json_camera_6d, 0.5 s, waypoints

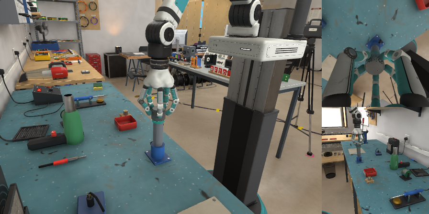R -9 12 707, -3 93 38, 92 -13 37, 48, tips 0 -33 146, 29 -8 146, 18 25 146, -18 27 146, -32 -10 147. Camera 468, 2 -93 -37
{"arm": {"position": [-0.009, 0.012, 0.707], "rotation": [-0.391, -0.354, 0.849, 0.920, -0.125, 0.372], "gripper": 0.048, "thumb": [0.000, -0.033, 0.146], "index": [0.029, -0.008, 0.146], "middle": [0.018, 0.025, 0.146], "ring": [-0.018, 0.027, 0.146], "little": [-0.032, -0.010, 0.147]}}

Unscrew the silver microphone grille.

{"arm": {"position": [-0.009, 0.012, 0.707], "rotation": [0.578, -0.297, 0.760, 0.816, 0.235, -0.528], "gripper": 0.051, "thumb": [0.000, -0.034, 0.146], "index": [0.032, -0.009, 0.147], "middle": [0.019, 0.027, 0.146], "ring": [-0.019, 0.028, 0.146], "little": [-0.033, -0.011, 0.146]}}
